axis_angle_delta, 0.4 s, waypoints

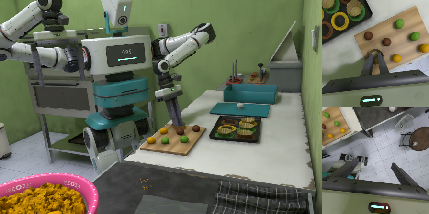R 358 -362 293, 0 0 -100, 0 -100 0, 128. L 425 77 34, 28 8 -96, 26 -97 0, 19. Base. Camera 1327 -592 438, -81 52 -28, 56 83 -7

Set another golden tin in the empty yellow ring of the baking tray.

right position: 0.0 0.0 0.0
left position: 0.1 -0.1 1.5; rotation: -0.93 -0.04 0.36 0.1; gripper: 2.0
base: 0.0 0.0 0.0
